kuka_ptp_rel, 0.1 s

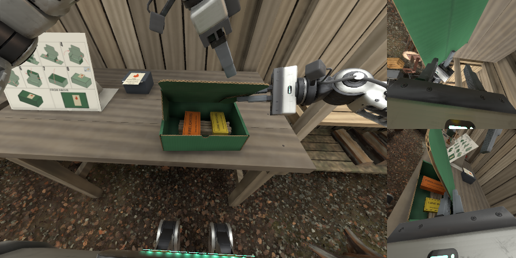R joints 64 69 -66 115 -43 37 -105, 436 -119 999, 25 92 -30, 73 2 69, 7. L joints 104 20 -73 94 -77 79 -11, 423 -59 1096, 15 -50 -85, 99 4 15, 63. Torso joints 339. Base. Head 3 48. Camera 118 4 1210, 66 3 -75, 4 -100 0

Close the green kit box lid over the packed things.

R: GRIP(0.2)
L: PTP_REL {A1 -0.78, A2 0.55, A3 -0.58, A4 3.25, A5 -1.29, A6 -1.35, A7 1.72}
